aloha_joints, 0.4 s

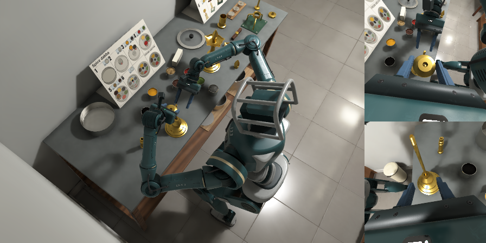R joints 111 36 -102 102 -41 50 -47, 422 19 964, -11 73 -68, 99 15 0, 56. L joints 76 45 -30 109 -68 95 -13, 403 134 1081, 11 -73 -68, -99 -14 0, 56. Torso joints 250. Base. Camera -21 667 2201, 27 -40 -88, -81 -59 2
[1.335, 0.787, -0.523, 1.894, -1.183, 1.655, -0.224, 0.51, 1.935, 0.624, -1.778, 1.784, -0.711, 0.879, -0.820, 0.51, 0.250, 0.000, 0.000, 0.000]

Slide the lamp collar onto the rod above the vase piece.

[1.345, 0.755, -0.547, 1.896, -1.210, 1.637, -0.202, 0.41, 1.934, 0.625, -1.778, 1.784, -0.711, 0.879, -0.820, 0.51, 0.250, 0.000, 0.000, 0.000]
